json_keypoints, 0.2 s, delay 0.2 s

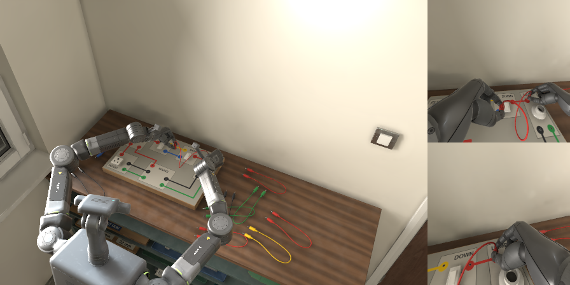R 784 -36 911, 36 54 -76, 87 -49 6, 0, tips 17 36 124, 18 55 124, 7 44 67, -10 40 59, -21 40 54. L 706 105 999, 12 -59 -80, -98 -22 2, 1, tips 12 -36 125, 16 -57 126, 6 -45 63, -10 -44 55, -22 -42 51. Base. Camera -323 -605 2364, 61 30 -74, 46 -89 2
{"right": {"points": [741.0, -100.5, 1002.9, 775.1, -31.0, 910.6, 792.5, -40.8, 911.9], "thumb": [16.9, 35.6, 123.5], "index": [17.7, 55.1, 124.3], "middle": [6.6, 43.6, 67.1], "ring": [-9.5, 39.8, 58.8], "little": [-21.2, 39.7, 53.5]}, "left": {"points": [692.2, 175.9, 1094.6, 696.4, 103.2, 998.7, 716.4, 107.7, 998.4], "thumb": [11.8, -35.6, 124.6], "index": [16.0, -57.2, 126.3], "middle": [6.4, -45.0, 63.0], "ring": [-10.4, -43.5, 55.4], "little": [-21.9, -41.9, 50.9]}, "base": [0.0, 0.0, 0.000]}

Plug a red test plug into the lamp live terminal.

{"right": {"points": [735.5, -93.9, 992.0, 775.1, -28.3, 899.2, 791.6, -39.5, 900.4], "thumb": [17.9, 59.3, 112.9], "index": [20.8, 33.3, 113.6], "middle": [6.7, 44.2, 63.2], "ring": [-9.6, 40.9, 57.2], "little": [-21.3, 41.1, 51.2]}, "left": {"points": [692.9, 176.8, 1094.1, 697.3, 104.1, 998.2, 716.8, 108.5, 997.9], "thumb": [14.8, -52.6, 118.6], "index": [18.1, -43.4, 121.3], "middle": [6.3, -45.0, 63.1], "ring": [-10.6, -43.8, 55.0], "little": [-21.3, -41.0, 51.2]}, "base": [-0.1, 0.1, 0.000]}
